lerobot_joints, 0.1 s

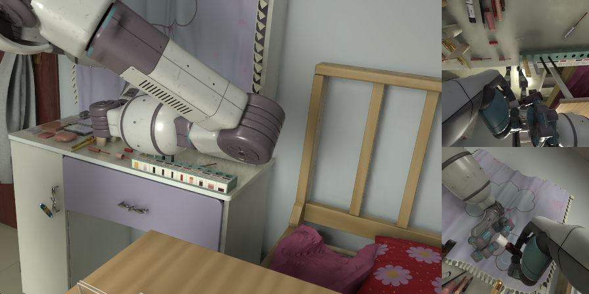R joints 71 42 -95 126 -50 -81 100, 628 -17 199, 84 13 -53, 53 4 85, 6, tips 25 38 134, 27 74 135, 9 56 80. L joints 90 32 -81 79 123 -105 90, 585 36 210, -85 -53 0, 14 -22 96, 5, tips 24 -39 133, 27 -74 135, 9 -55 79. Torso joints 487. Base. Camera -440 -879 551, 82 46 -33, 51 -86 8
{"right_j1.pos": 71.3, "right_j2.pos": 42.1, "right_j3.pos": -94.7, "right_j4.pos": 126.0, "right_j5.pos": -49.7, "right_j6.pos": -81.3, "right_j7.pos": 99.8, "right_grip.pos": 5, "right_thumb_x.pos": 25.1, "right_thumb_y.pos": 38.3, "right_thumb_z.pos": 133.5, "right_index_x.pos": 26.9, "right_index_y.pos": 74.3, "right_index_z.pos": 135.3, "right_middle_x.pos": 8.6, "right_middle_y.pos": 55.7, "right_middle_z.pos": 79.7, "left_j1.pos": 89.7, "left_j2.pos": 32.2, "left_j3.pos": -80.7, "left_j4.pos": 79.0, "left_j5.pos": 122.8, "left_j6.pos": -104.8, "left_j7.pos": 89.8, "left_grip.pos": 4, "left_thumb_x.pos": 24.1, "left_thumb_y.pos": -39.1, "left_thumb_z.pos": 132.6, "left_index_x.pos": 26.7, "left_index_y.pos": -74.2, "left_index_z.pos": 134.9, "left_middle_x.pos": 9.0, "left_middle_y.pos": -55.4, "left_middle_z.pos": 79.1, "t1.pos": 487.1, "forward.pos": 0.0, "left.pos": 0.0, "turn_left.pos": 0.0}

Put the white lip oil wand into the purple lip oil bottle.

{"right_j1.pos": 71.3, "right_j2.pos": 42.1, "right_j3.pos": -94.7, "right_j4.pos": 126.1, "right_j5.pos": -49.7, "right_j6.pos": -81.3, "right_j7.pos": 99.8, "right_grip.pos": 0, "right_thumb_x.pos": 25.8, "right_thumb_y.pos": 42.8, "right_thumb_z.pos": 131.7, "right_index_x.pos": 27.6, "right_index_y.pos": 70.4, "right_index_z.pos": 133.4, "right_middle_x.pos": 8.6, "right_middle_y.pos": 55.0, "right_middle_z.pos": 79.2, "left_j1.pos": 90.1, "left_j2.pos": 32.4, "left_j3.pos": -80.8, "left_j4.pos": 79.7, "left_j5.pos": 123.1, "left_j6.pos": -104.2, "left_j7.pos": 92.4, "left_grip.pos": 0, "left_thumb_x.pos": 25.1, "left_thumb_y.pos": -46.2, "left_thumb_z.pos": 130.3, "left_index_x.pos": 27.7, "left_index_y.pos": -67.5, "left_index_z.pos": 132.4, "left_middle_x.pos": 9.0, "left_middle_y.pos": -55.4, "left_middle_z.pos": 79.0, "t1.pos": 487.1, "forward.pos": 0.1, "left.pos": 0.0, "turn_left.pos": 0.0}
